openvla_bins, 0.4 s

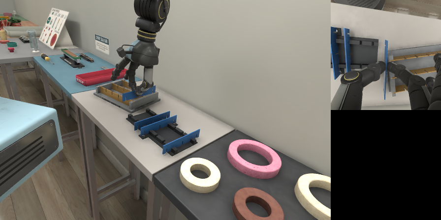R -103 -74 743, -23 85 47, -67 -49 56, 0, tips 0 -11 175, 30 109 168, 0 9 177, -30 109 169. Camera 1262, 8 -88 -46

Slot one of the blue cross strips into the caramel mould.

115 106 178 132 108 117 0 128 128 128 128 121 132 128 128 128 128 121 132
